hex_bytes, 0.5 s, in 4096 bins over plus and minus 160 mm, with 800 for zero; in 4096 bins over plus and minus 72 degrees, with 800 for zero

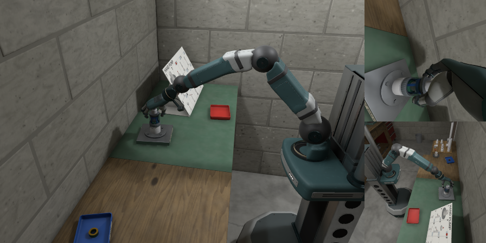R -135 688 1194, -11 89 44, -99 -4 -15, 56, tips 15 11 125, 22 82 125, 4 82 125. Base. Camera 1572, 0 52 85, 100 0 0

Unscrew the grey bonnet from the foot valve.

7DE80A7FD89BB6FCB168F800800800800800800800800800800800800
